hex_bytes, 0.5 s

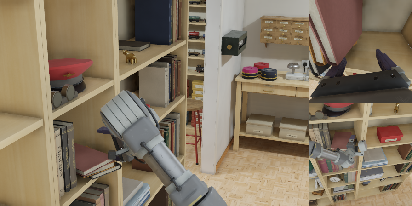R -166 612 1416, -70 20 68, -29 -96 -1, 90. Camera 686, 0 31 95, 100 0 0

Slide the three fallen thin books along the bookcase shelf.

807AC17AB7489D979D000
